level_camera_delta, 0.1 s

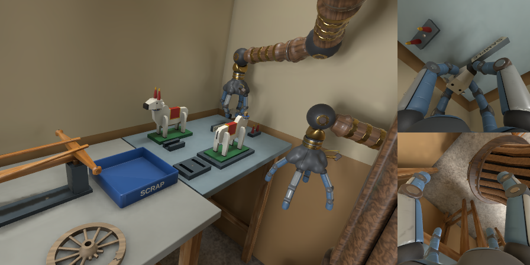R 410 486 709, 1 100 0, -63 0 -78, 195, tips 0 -110 179, 109 0 179, 0 109 179, -109 0 179. L 219 374 1191, 0 100 1, -62 1 -78, 69, tips 0 43 179, 29 0 176, 0 -45 180, -27 0 176. Base. Camera 1273, 4 39 92, 99 -11 0

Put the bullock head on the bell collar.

R500500500t500500500 L503477476499465500485t500490496i497499499m501516495r503500499 B500500500
